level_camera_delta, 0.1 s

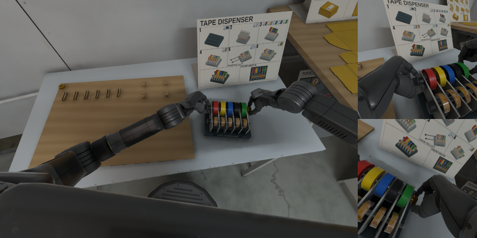R 299 558 370, -14 99 -7, 9 8 99, 10, tips 16 28 124, 16 63 125, 7 44 67, -10 40 59, -21 39 53. L 119 558 383, 68 73 8, -8 18 -98, 7, tips 16 -30 124, 15 -61 125, 7 -44 66, -9 -40 58, -21 -40 52. Base. Head 7 58. Camera 622, 0 86 50, 100 1 0

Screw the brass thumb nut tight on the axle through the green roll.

R498501501467500503490t501515496i501486496m500500497r500501498l500501498 L500501499537499497493t500486495i502514495m500500498r499499499l500499499 B500500500 E499500
